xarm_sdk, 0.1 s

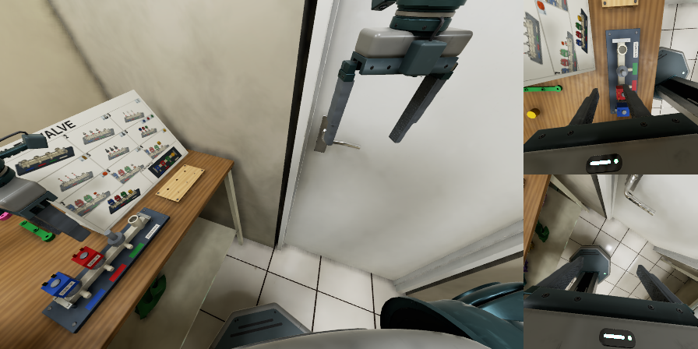R 392 -267 315, 0 0 -100, -12 -99 0, 128. L 394 388 133, 0 0 -100, -41 -91 0, 58. Base. Camera 133 -13 513, 69 -12 -72, -18 -98 0
right.set_servo_cartesian([391.7, -267.2, 315.3, 179.8, -0.1, -6.9])
right.set_gripper_position(850)
left.set_servo_cartesian([394.2, 388.4, 133.4, 180.0, 0.0, -24.4])
left.set_gripper_position(384)
base.move(0.0, 0.0, 0.0)

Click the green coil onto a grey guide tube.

right.set_servo_cartesian([391.4, -267.3, 315.4, 179.8, -0.1, -6.9])
left.set_servo_cartesian([391.6, 397.2, 132.4, 179.9, 0.1, -22.6])
base.move(0.1, 0.0, 0.0)
